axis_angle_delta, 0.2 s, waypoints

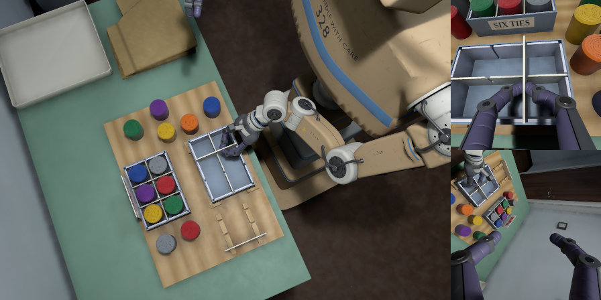R 345 -216 496, 48 70 -53, 34 41 85, 71, tips 0 -44 146, 0 43 147. L 381 2 76, 67 2 -74, -4 -100 -6, 0, tips 0 5 145, 0 -8 146. Base. Camera 510 270 1315, -10 -20 -97, -89 45 0

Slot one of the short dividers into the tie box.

right position: 0.0 0.0 0.0; rotation: 0.82 -0.57 0.03 0.1; gripper: 7.2; thumb: 0.0 0.0 0.0; index: 0.0 0.0 0.0
left position: 0.1 0.1 -1.3; rotation: -0.93 -0.22 -0.30 0.1; thumb: 0.0 -2.4 -1.5; index: 0.0 3.7 -2.5
base: 0.0 0.0 0.0
